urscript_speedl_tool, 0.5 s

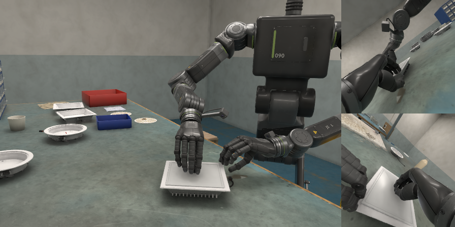R 71 309 687, -3 93 -37, -7 -37 -93, 0, tips 15 45 122, 21 57 126, 4 56 125, -12 57 121, -28 59 109. L 176 326 762, -71 69 -13, 68 72 12, 26, tips 15 -26 124, 21 -67 126, 4 -66 125, -12 -68 122, -28 -70 109. Camera 363, 0 22 98, 100 -1 0

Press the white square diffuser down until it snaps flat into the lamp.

speedl(in_tool([-0.001, 0.015, -0.086, 0.00, 0.00, 0.00]), a=5) # right
rq_move(138) # right
set_thumb([0.002, -0.043, -0.005]) # right
set_index([0.000, 0.023, 0.001]) # right
set_middle([0.000, 0.023, 0.000]) # right
set_ring([0.000, 0.023, 0.000]) # right
set_little([-0.001, 0.022, 0.001]) # right
speedl(in_tool([-0.005, -0.016, -0.015, 0.00, 0.00, 0.00]), a=5) # left
rq_move(184) # left
set_thumb([0.000, 0.002, 0.000]) # left
set_index([0.000, -0.003, 0.000]) # left
set_middle([-0.002, -0.007, 0.002]) # left
set_ring([0.000, -0.002, 0.000]) # left
set_little([0.000, -0.002, 0.000]) # left
